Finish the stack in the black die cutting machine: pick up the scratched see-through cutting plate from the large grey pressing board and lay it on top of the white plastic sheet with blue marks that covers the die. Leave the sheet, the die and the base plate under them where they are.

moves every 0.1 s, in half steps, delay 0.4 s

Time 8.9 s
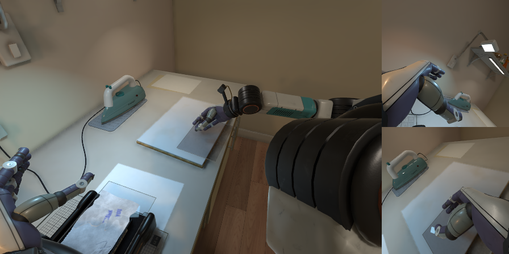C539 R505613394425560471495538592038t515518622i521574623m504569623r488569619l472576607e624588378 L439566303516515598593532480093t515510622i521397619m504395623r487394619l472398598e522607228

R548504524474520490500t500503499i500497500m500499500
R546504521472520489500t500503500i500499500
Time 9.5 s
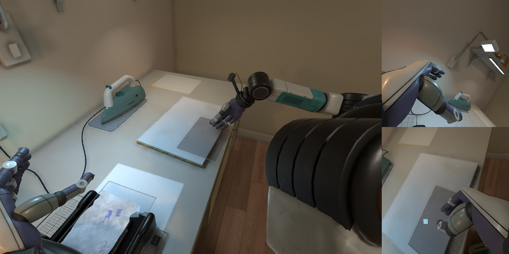C539 R522614401425559470521564574021t515529622i521564623m504565623r488565619l472567608e632585380 L439566303516515598593532480093t515510622i521397619m504395623r487394619l472398598e522607228

R546502521474520490500
R548502524474520490500
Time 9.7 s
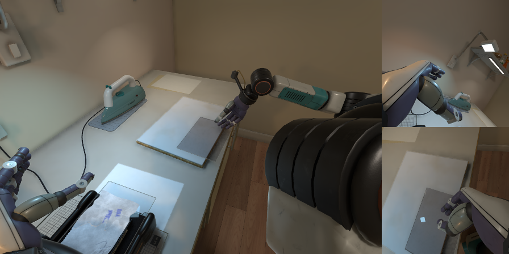C539 R527614403425559470529571564019t516530622i521564623m504564623r488565619l472567608e634585380 L439566303516515598593532480093t515510622i521397619m504395623r487394619l472398598e522607228

R542502520476518490500
R535502517479514493500
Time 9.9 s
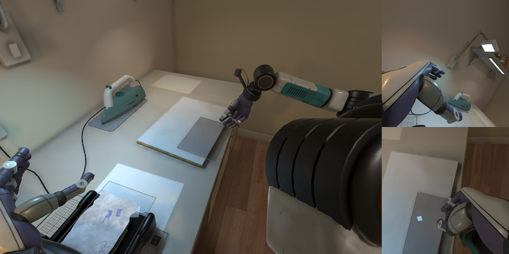C539 R532615406425558469536576554019t516531622i521564623m504564623r488565619l472567608e636584381 L439566303516515598593532480093t515510622i521397619m504395623r487394619l472398598e522607228

R526502510485510494500
R517500506491506496500
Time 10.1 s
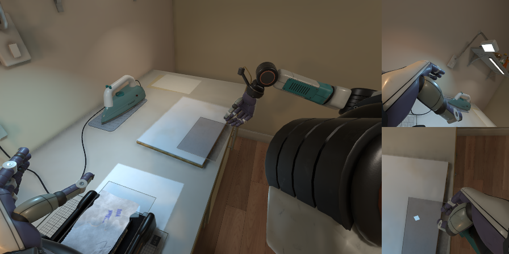C539 R538615408425558469543579543019t516531622i521564623m504565623r488565619l472567608e637582381 L439566303516515598593532480093t515510622i521397619m504395623r487394619l472398598e522607228

R507498504
R501500502498502500500
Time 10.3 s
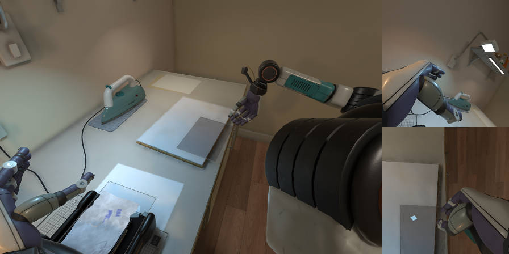C539 R543615411424558469549581532019t516531622i521565623m504565623r488565619l472567608e639581381 L439566303516515598593532480093t515510622i521397619m504395623r487394619l472398598e522607228

R500500500
hold
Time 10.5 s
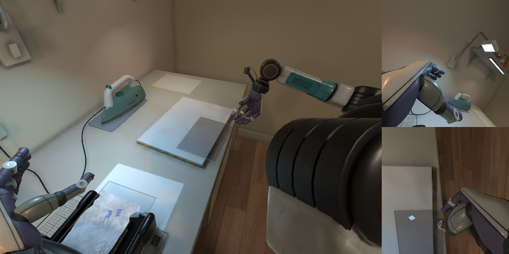C539 R546616412424557468552582524019t516531622i521565623m504565623r488565619l472567608e640581382 L439566303516515598593532480093t515510622i521397619m504395623r487394619l472398598e522607228

R500500498
R498512500
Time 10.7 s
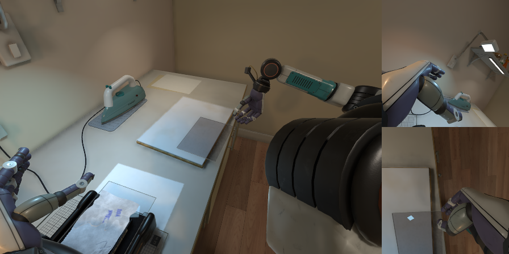C539 R547615413424557468553582522019t516531622i521565623m504565623r488565619l472567608e640581382 L439566303516515598593532480093t515510622i521397619m504395623r487394619l472398598e522607228

R498526500
R496538499
